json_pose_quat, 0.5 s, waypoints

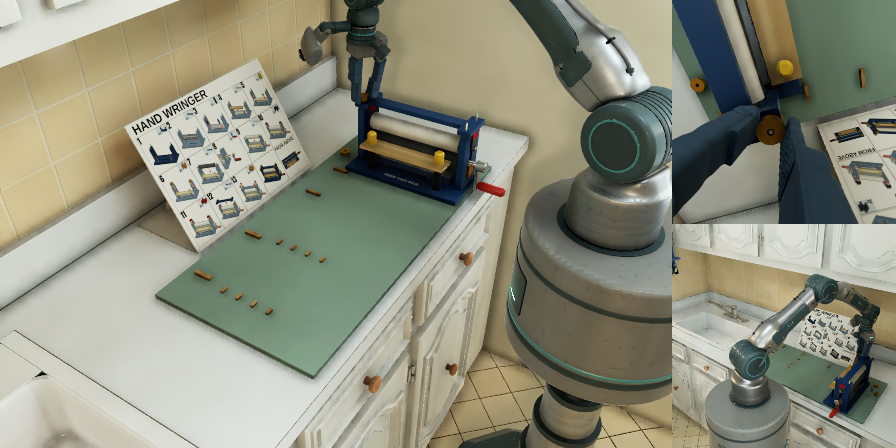R 552 -434 199, 4 4 -100, 80 60 5, 25. Base. Camera 290 936 852, 18 -78 -60, -98 -22 -2
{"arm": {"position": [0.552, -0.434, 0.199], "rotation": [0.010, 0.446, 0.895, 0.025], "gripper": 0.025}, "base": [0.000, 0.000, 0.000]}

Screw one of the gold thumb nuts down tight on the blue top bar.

{"arm": {"position": [0.552, -0.447, 0.199], "rotation": [0.023, 0.870, 0.493, 0.016], "gripper": 0.015}}
